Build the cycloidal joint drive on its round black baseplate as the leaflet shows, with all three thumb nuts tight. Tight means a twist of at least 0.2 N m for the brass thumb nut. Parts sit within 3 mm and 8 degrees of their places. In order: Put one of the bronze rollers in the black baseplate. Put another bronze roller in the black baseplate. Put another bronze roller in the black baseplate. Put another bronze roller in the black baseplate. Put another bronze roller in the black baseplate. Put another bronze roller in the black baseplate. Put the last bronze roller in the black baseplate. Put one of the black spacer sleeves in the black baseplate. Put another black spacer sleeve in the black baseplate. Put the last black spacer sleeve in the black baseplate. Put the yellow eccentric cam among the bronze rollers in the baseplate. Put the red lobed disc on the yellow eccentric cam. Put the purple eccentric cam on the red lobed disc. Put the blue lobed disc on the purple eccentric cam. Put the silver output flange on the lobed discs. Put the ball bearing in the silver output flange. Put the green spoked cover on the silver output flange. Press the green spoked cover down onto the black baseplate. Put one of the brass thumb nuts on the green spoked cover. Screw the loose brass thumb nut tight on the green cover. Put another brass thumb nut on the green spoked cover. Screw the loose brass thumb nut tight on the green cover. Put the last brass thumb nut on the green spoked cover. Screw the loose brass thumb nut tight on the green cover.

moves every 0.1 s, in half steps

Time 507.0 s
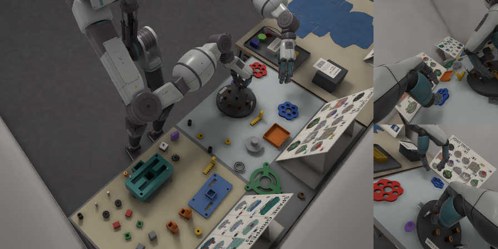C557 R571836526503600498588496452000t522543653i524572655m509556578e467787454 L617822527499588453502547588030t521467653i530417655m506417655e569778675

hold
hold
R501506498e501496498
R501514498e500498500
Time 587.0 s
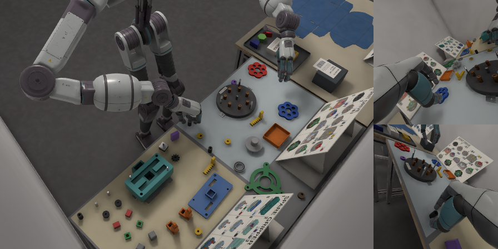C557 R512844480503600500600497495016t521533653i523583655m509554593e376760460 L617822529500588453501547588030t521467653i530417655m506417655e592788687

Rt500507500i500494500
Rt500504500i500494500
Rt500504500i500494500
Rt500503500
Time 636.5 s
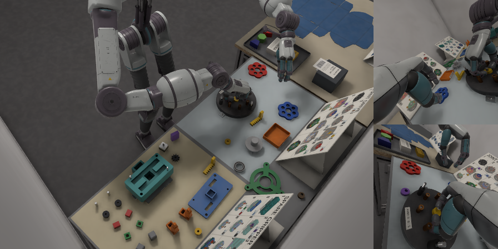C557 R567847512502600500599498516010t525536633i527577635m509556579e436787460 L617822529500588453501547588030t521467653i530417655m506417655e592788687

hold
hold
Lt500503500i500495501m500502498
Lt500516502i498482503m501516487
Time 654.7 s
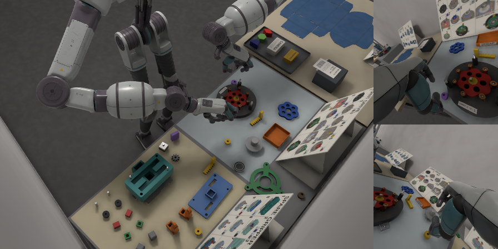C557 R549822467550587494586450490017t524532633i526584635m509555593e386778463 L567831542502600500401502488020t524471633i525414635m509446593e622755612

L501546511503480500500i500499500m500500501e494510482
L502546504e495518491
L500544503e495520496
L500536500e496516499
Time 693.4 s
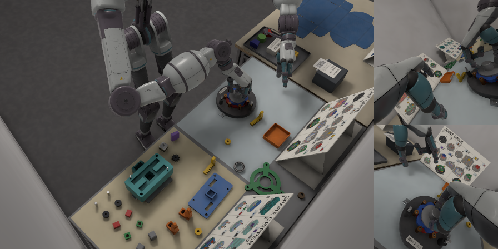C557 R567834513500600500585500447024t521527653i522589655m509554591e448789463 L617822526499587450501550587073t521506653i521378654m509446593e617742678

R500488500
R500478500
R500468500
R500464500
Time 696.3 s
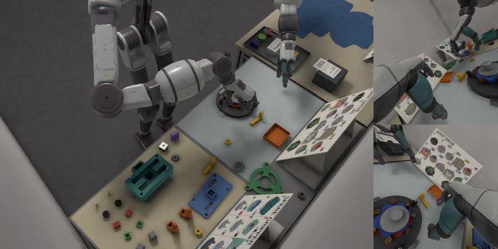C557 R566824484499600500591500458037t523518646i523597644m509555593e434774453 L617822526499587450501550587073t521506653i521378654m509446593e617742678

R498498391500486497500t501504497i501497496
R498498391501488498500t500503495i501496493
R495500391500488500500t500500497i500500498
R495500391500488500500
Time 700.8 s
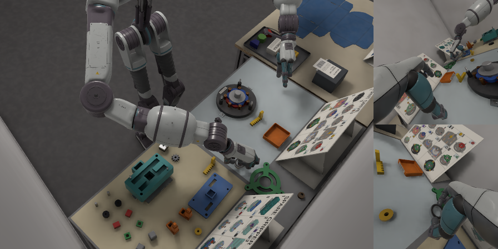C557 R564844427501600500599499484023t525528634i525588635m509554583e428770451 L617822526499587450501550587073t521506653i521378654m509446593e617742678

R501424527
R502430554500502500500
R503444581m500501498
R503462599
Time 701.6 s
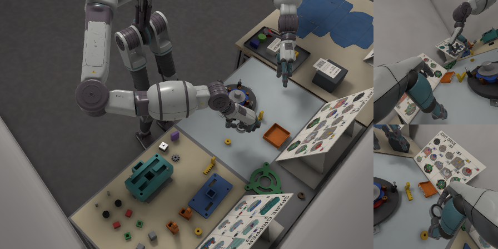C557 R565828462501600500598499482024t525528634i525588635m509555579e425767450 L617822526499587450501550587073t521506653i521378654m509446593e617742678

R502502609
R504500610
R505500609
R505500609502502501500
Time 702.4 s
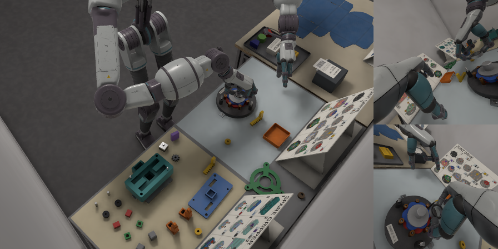C557 R567828505502600500598498480024t525528634i525588635m509555579e437779456 L617822526499587450501550587073t521506653i521378654m509446593e617742678

R503510562e528524516
R502516541e518520513
R501518524e508516509
R499514510e503510505
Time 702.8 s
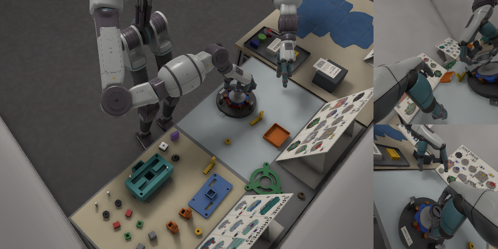C557 R567831514501600500598499480024t525528634i525588635m509555579e441784458 L617822526499587450501550587073t521506653i521378654m509446593e617742678

Re499502502
hold
hold
R500506500
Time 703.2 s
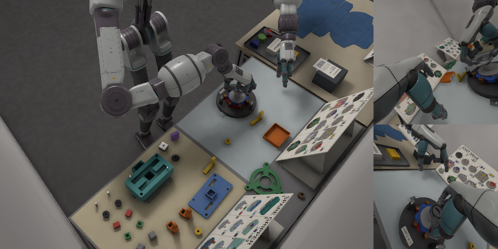C557 R567832513502600500598498480024t525528634i525588635m509555579e441784459 L617822526499587450501550587073t521506653i521378654m509446593e617742678

R500510497
R500512497
R498510499
R500510500
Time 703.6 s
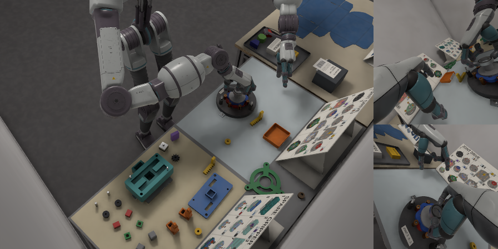C557 R567834513502600500598498480024t525528634i525588635m509555579e440785459 L617822526499587450501550587073t521506653i521378654m509446593e617742678

R500510500
R500508500
hold
hold
hold
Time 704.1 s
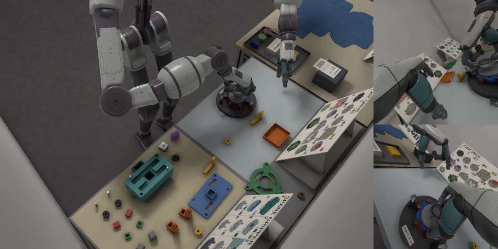C557 R567835513502600500598498480024t525528634i525588635m509555579e440786460 L617822526499587450501550587073t521506653i521378654m509446593e617742678

R500506500
R500512500
R500518500
R502516501
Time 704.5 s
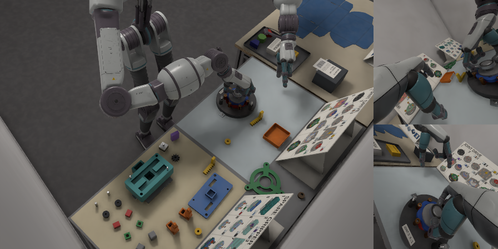C557 R567838513501600500598499480024t525528634i525588635m509555579e440787460 L617822526499587450501550587073t521506653i521378654m509446593e617742678

R500518500
R499516502e497502500
R499514502
R500508500
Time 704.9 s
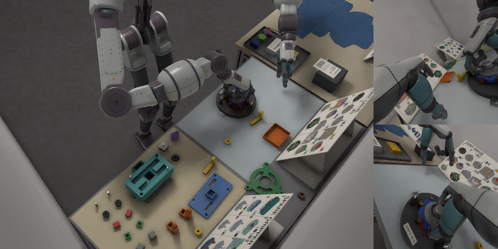C557 R567841513501600500598499480024t525528634i525588635m509555579e440788461 L617822526499587450501550587073t521506653i521378654m509446593e617742678

hold
hold
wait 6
R500502500t500515495i502485495
Rt500504499i501495499
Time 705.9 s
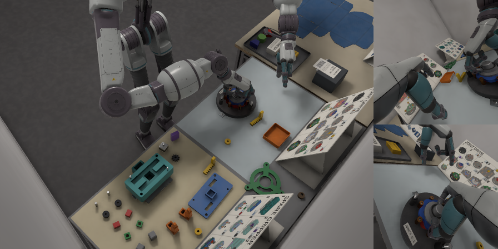C557 R567841513502600500598498480024t525528634i525588635m509555579e439788461 L617822526499587450501550587073t521506653i521378654m509446593e617742678

Rt500499500i500500501
Ri500501500
Rt500499500
Rt500499500i500501500 L500500500
Rt500496502i499503501
Rt497495504i498506504m500499505
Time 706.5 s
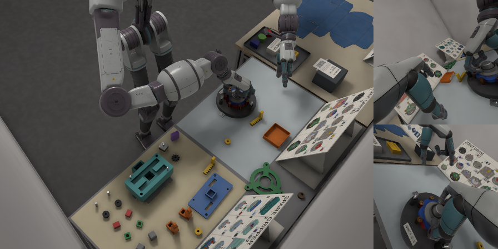C557 R567841513502600500598498480027t525526634i525590635m509555579e439788461 L617822526499587450501550587073t521506653i521378654m509446593e617742678

Rt497494504i498506505m500500507
Rt497494504i499505505m500500507
R498504499t498495504i499505504m500500508
R498492499m500500507
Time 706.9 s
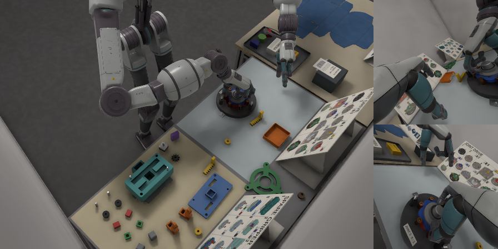C557 R567840513502600500598498480033t521521638i524595640m509554588e439787461 L617822526499587450501550587073t521506653i521378654m509446593e617742678

R500476497t499496503
R501454498t502498501i500501500
R500436500t502502498i500498498
R499434502t502503497i500497498m500500501e511470483
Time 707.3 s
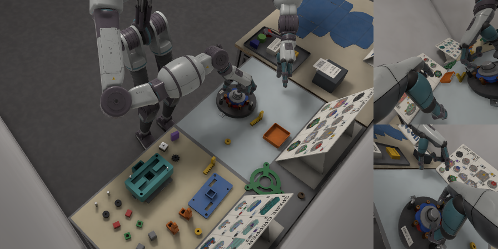C557 R567831513502600500598498480037t522519640i523597641m509555592e441785459 L617822526499587450501550587073t521506653i521378654m509446593e617742678

R499446502500500500500e510472485
R500468500i500499499
hold
hold
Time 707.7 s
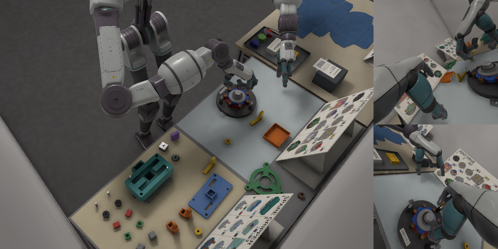C557 R567824513502600500598498480033t523521637i524595639m509555593e442781457 L617822526499587450501550587073t521506653i521378654m509446593e617742678

hold
R503500484500502500500t501502497i501498497
R506500468500504500500t500502500i500498500
R507500451500506500500t501509498i501491498m500500497
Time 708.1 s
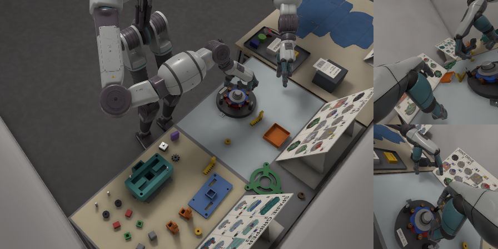C557 R567824510502600500598498478031t524522636i524593637m509555593e441780456 L617822526499587450501550587073t521506653i521378654m509446593e617742678

R509500437500508500500t501502498i501498498m499500500
R510500420500512500500t501504499i501496498m500500499
R512500408500514500500t500498498i500503499m500500502e481480489
R514500399500514500500m500500501e482478487
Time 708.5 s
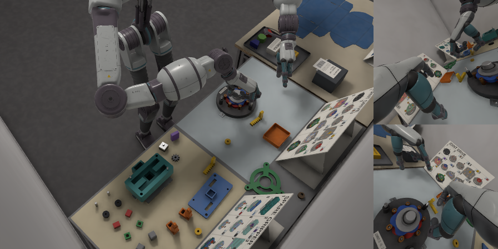C557 R569824497502600500596498472024t524527635i525589636m508555592e438777455 L617822526499587450501550587073t521506653i521378654m509446593e617742678

R515498395500514500500e486480488
R515502392500514500500e488484490
R515500392498516499500e491484492
R515498392498516499500e495484493
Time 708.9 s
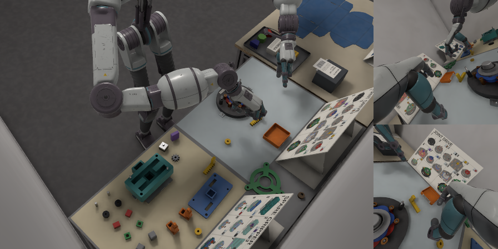C557 R572824475501600500593499463027t524525633i525591635m508555593e435773452 L617822526499587450501550587073t521506653i521378654m509446593e617742678

R513500394498514499500e500486494
R515502392498514499500e504488495
R515500392498516499500e509490495
R516500394500516500500e514490496
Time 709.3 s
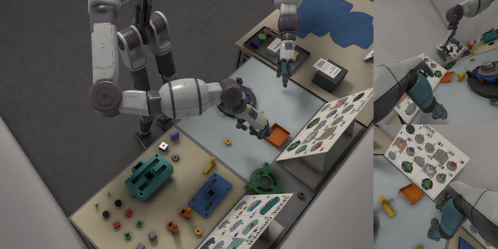C557 R576824449501600499587499451027t524525633i525591635m508555593e436770451 L617822526499587450501550587073t521506653i521378654m509446593e617742678

R515506395500514500500e518492497
R516512394498514499500e521494500
R514524397498516499500e523500504
R512546411498516499500e526512509
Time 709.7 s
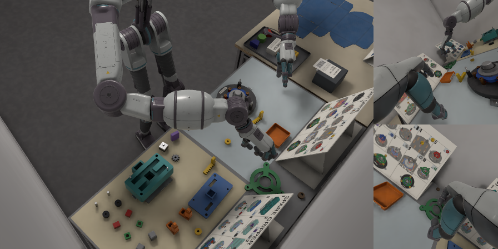C557 R579827427501600500582499442027t524525633i525591635m508555593e441769451 L617822526499587450501550587073t521506653i521378654m509446593e617742678

R511560428498514499500e527518512
R506570455497512500500
R504568477496508499500
R502558494
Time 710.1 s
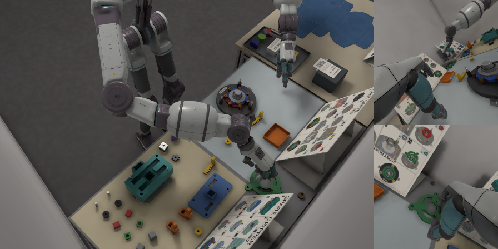C557 R580840416501600500577499436027t524525633i525591635m508555593e446773454 L617822526499587450501550587073t521506653i521378654m509446593e617742678

R499546502498502499500
R500524503
R500510503
hold
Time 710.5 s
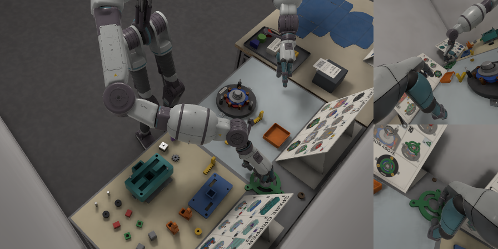C557 R580846416501600499576498435027t524525633i525591635m508555593e447776455 L617822526499587450501550587073t521506653i521378654m509446593e617742678

hold
hold
hold
R505506507
R513510513
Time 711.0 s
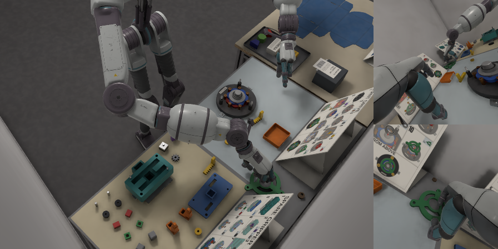C557 R580846417501600499576498435027t524525633i525591635m508555593e447777456 L617822526499587450501550587073t521506653i521378654m509446593e617742678

R513516513
R506518508
R502520504
R502520501
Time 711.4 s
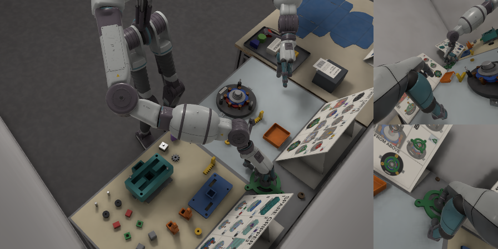C557 R582850419501600499576499435027t524525633i525591635m508555593e449779457 L617822526499587450501550587073t521506653i521378654m509446593e617742678

R501518498
R500516500
R500510500e501498498
R500506500
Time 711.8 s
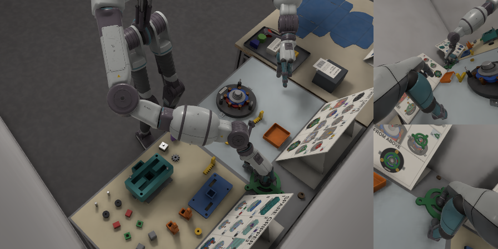C557 R582853419501600499576498435027t524525633i525591635m508555593e449780457 L617822526499587450501550587073t521506653i521378654m509446593e617742678

hold
hold
Rt500503500i500497500
Rt500505500i500495500
hold
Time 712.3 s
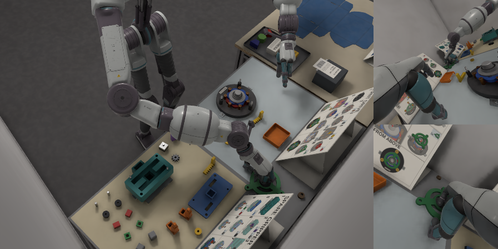C557 R582853419502600499576498435025t524526633i525590635m508555593e449779457 L617822526499587450501550587073t521506653i521378654m509446593e617742678

Rt500503500i500496500
Rt500502500i500499500
Rt500501500i500497500
Rt501508498i502490497m500500497
Rt502515495i503483494m500499496
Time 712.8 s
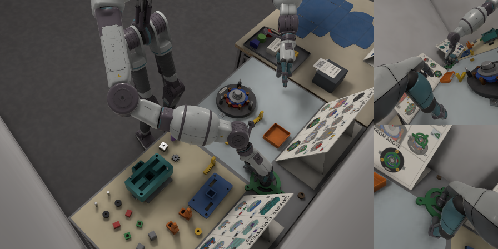C557 R582853419502600499576498435019t524530633i525585634m508555592e449779457 L617822526499587450501550587073t521506653i521378654m509446593e617742678

R500506500t502518494i503482493m500500496
R500510500t502520493i503481493m500500496
Rt502521493m500500496
R500512500i503481492m500500496
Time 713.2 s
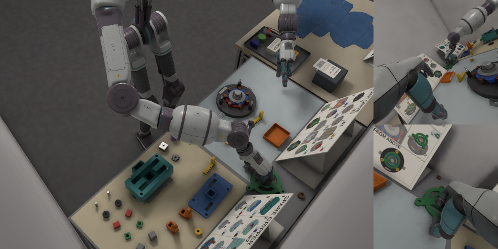C557 R582853419502600499576498435017t524531633i525584635m508554586e449779457 L617822526499587450501550587073t521506653i521378654m509446593e617742678

Rm500500496
hold
Rm500500496
hold
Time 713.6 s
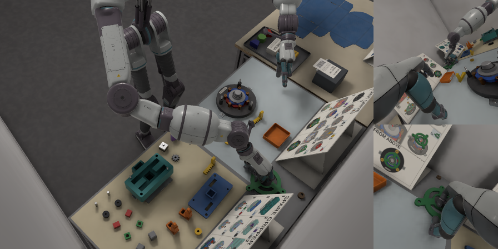C557 R582853419502600499576498435017t524531633i525584635m508555581e449779457 L617822526499587450501550587073t521506653i521378654m509446593e617742678

R501510498
R501506498m500501498
R501498498
R501488498
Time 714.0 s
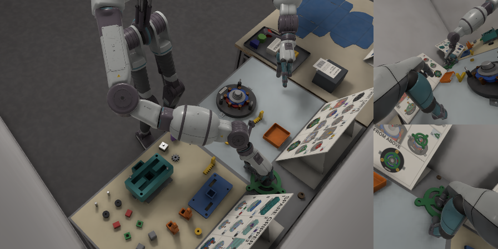C557 R582853419501600499576499435018t524531634i525584635m508555579e449779457 L617822526499587450501550587073t521506653i521378654m509446593e617742678

R501470498
R500446500
R499432504
R496426507e489468483
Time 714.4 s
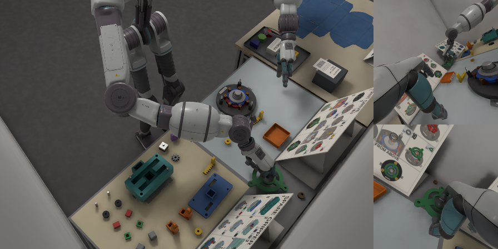C557 R582843419502600499576498435018t524532634i525584635m508556579e448776455 L617822526499587450501550587073t521506653i521378654m509446593e617742678

R496428517500498500500e486468483
R493432533e482474485
R488448552
R483460564500498500500
